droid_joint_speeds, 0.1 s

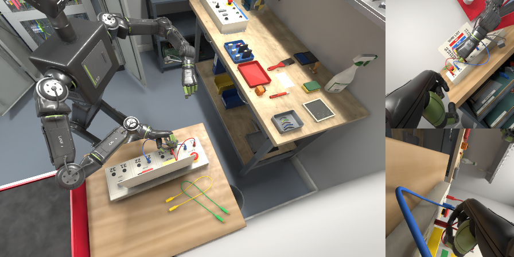R joints 47 53 -76 126 -16 -73 15, 508 -221 78, 69 -60 -40, 67 74 6, 0, tips 17 36 107, 19 53 108, 6 45 62, -10 43 56, -22 42 50. L joints 60 50 -63 105 99 -43 -32, 487 76 120, 15 -36 -92, -30 87 -39, 15, tips 18 -25 106, 17 -68 108, 6 -43 74, -10 -40 66, -22 -40 59. Torso joints 468. Base. Camera 652 -536 894, -9 49 -87, 97 26 4

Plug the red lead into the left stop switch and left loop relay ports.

[0.04, 0.01, 0.03, 0.05, 0.08, -0.04, -0.05, 1.00, -0.006, -0.059, 0.035, -0.011, 0.075, 0.035, 0.000, -0.011, 0.036, 0.002, -0.015, 0.020, 0.001, -0.020, 0.021, 0.00, 0.01, 0.00, 0.01, 0.00, 0.00, 0.00, 0.84, 0.000, 0.000, 0.000, 0.000, 0.000, 0.000, 0.000, 0.000, 0.000, 0.000, 0.000, 0.000, 0.000, 0.000, 0.000, 0.000, 0.000, 0.000, 0.00]
